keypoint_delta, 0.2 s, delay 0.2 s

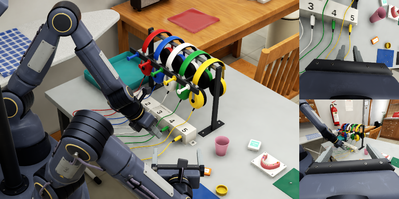R 70 971 1017, 2 7 100, 100 0 -2, 110. L 11 1178 1338, 52 85 14, 63 -26 -73, 25. Camera 1275, 0 61 79, 100 1 0

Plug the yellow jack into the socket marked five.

done
